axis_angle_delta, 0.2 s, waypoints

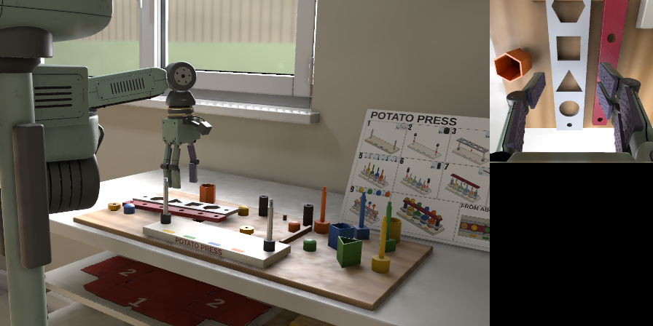R 667 183 890, 0 -6 -100, -99 -11 1, 66. Base. Camera -202 -748 1184, 75 63 -19, 65 -76 3

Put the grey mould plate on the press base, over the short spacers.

position: 0.5 0.4 -1.9; rotation: 0.18 -0.43 -0.88 1.0
base: 0.0 0.0 0.0
